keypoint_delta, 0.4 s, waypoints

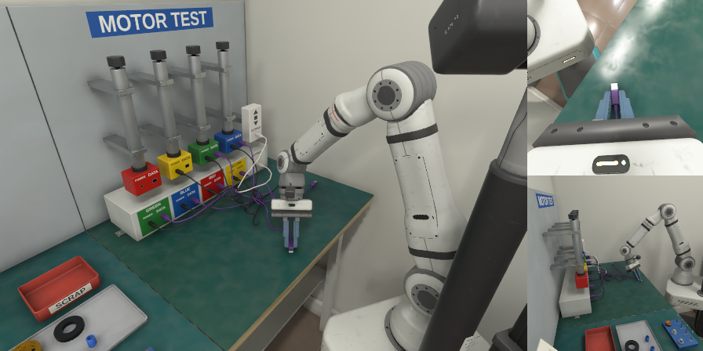R 74 601 682, -2 86 -51, -100 0 4, 14. Base. Camera 616, 0 49 87, 100 0 0

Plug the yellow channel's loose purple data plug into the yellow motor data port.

R494432504474500500501500503 B500500500
